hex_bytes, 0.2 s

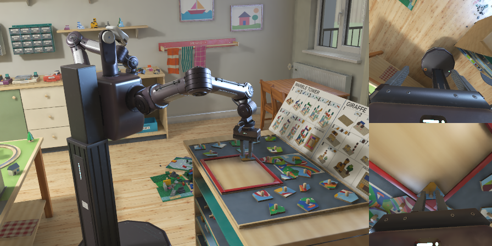R 249 625 1392, 0 100 0, -85 0 52, 24. L -297 463 1800, 0 100 0, 74 0 -67, 110. Base. Camera 667, -1 32 95, 100 4 0

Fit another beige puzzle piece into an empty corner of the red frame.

7F97FD7BC800800800C89800800800800800800000800800800
